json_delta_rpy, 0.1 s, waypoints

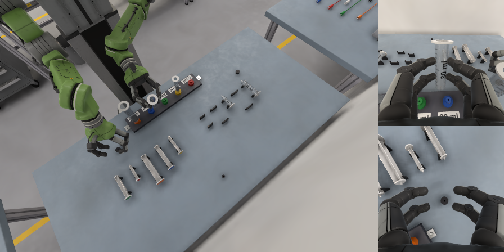R 494 -232 54, 37 -20 -91, -48 -88 -1, 44, tips 18 -30 130, 18 30 131, -18 30 131, -18 -30 131. L 453 -5 119, 93 -6 -36, -6 -100 1, 19, tips 19 18 145, 18 -17 145, -18 -17 145, -18 18 145. Base. Camera 820 -66 675, -33 18 -93, 61 79 -7

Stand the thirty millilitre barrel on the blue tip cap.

{"right": {"position": {"x": -0.9, "y": -6.3, "z": -6.7}, "rotation": {"roll": -0.2, "pitch": -0.4, "yaw": -0.8}, "thumb": {"thumb_x": 0.0, "thumb_y": 0.1, "thumb_z": 0.0}, "index": {"index_x": 0.0, "index_y": 0.7, "index_z": -0.6}, "middle": {"middle_x": 0.0, "middle_y": 0.3, "middle_z": -0.5}, "ring": {"ring_x": 0.0, "ring_y": 0.5, "ring_z": 0.1}}, "left": {"position": {"x": -37.3, "y": -15.7, "z": -4.4}, "rotation": {"roll": -0.7, "pitch": -13.3, "yaw": -0.5}, "grip": 0.04, "thumb": {"thumb_x": 0.0, "thumb_y": -18.1, "thumb_z": -8.0}, "index": {"index_x": 0.0, "index_y": 25.0, "index_z": -12.0}, "middle": {"middle_x": 0.0, "middle_y": 25.0, "middle_z": -12.0}, "ring": {"ring_x": 0.0, "ring_y": -27.0, "ring_z": -13.0}}, "base": {"forward": -0.2, "left": -0.3, "turn_left": 0.0}}
